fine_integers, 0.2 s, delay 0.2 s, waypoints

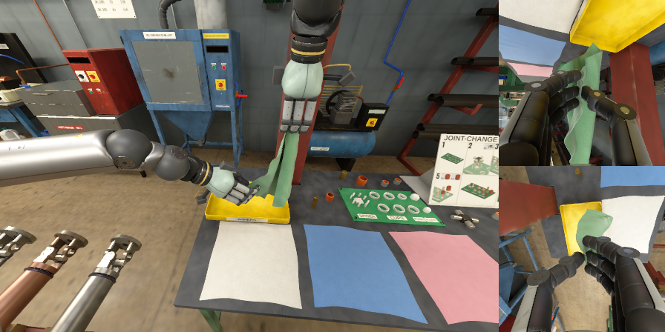R 543 -57 390, 20 1 -98, -98 -2 -20, 0, tips 0 -5 142, 23 10 147, 0 11 146, -23 10 147. L 496 44 200, 35 -70 -62, 92 39 8, 0, tips 0 6 143, 23 -10 147, 0 -10 144, -23 -10 147. Base. Head 6 37. Camera 141 10 561, 79 8 -61, 10 -100 0
54288,-5717,38969,-21390,20854,-2072,0,0,-532,14229,2303,1006,14668,0,1126,14628,-2303,990,14673,49579,4372,20024,13078,18928,-5288,0,0,565,14282,2303,-984,14698,0,-981,14425,-2303,-977,14651,0,0,0,983,6504

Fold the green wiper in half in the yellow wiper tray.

53021,-6811,36874,-21664,21115,-1575,0,0,-81,14021,2303,990,14669,0,195,14241,-2303,973,14673,49078,8348,21657,15105,19952,-4298,64,0,195,14097,2303,-1048,14691,0,-319,14230,-2303,-952,14644,-5,-40,4,964,6563
